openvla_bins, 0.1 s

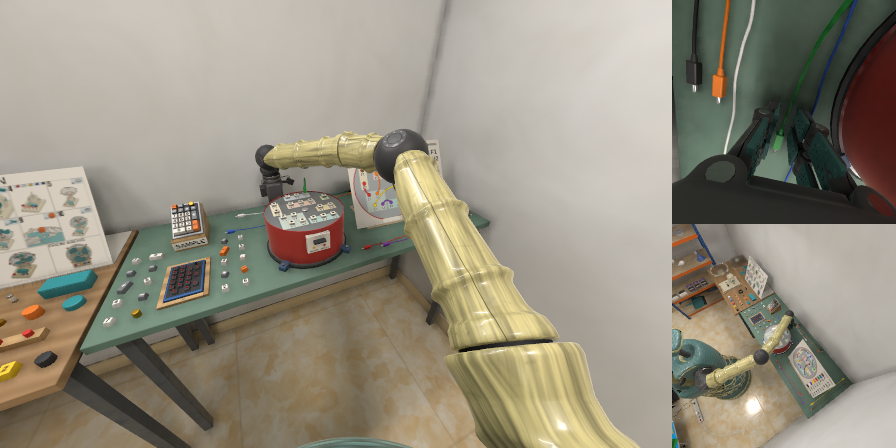R -234 -39 907, 0 83 56, 37 52 -77, 21. Base. Head -18 34. Camera 495, 0 -83 -56

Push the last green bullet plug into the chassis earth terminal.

128 128 128 128 128 128 21 128 128 128 128 128
